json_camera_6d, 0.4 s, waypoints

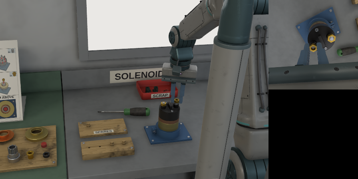R 146 32 1202, -2 88 47, -99 -10 13, 16. Base. Camera 730, 3 -88 -47
{"arm": {"position": [0.146, 0.032, 1.202], "rotation": [-0.163, 0.457, -0.874, -0.986, -0.098, 0.133], "gripper": 0.016}, "base": [0.000, 0.000, 0.000]}

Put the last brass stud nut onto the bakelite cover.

{"arm": {"position": [0.145, 0.035, 1.204], "rotation": [-0.219, 0.451, -0.865, -0.976, -0.123, 0.182], "gripper": 0.000}, "base": [0.000, 0.000, 0.000]}
